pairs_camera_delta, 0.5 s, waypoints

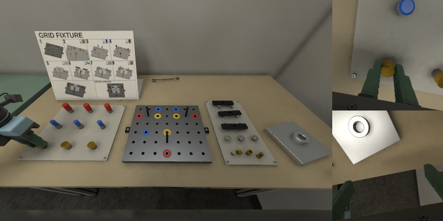R 522 86 256, -1 67 74, 100 0 1, 110. L -436 112 375, 0 67 74, 100 0 0, 21. Base. Head 0 48. Camera 383, 0 -67 -74

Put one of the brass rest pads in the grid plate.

L: position x=+11 y=-52 z=-56 grip=-9 | base forward=+0 left=+0 turn_left=+0.0 | head pan=-0.2 tilt=+0.0
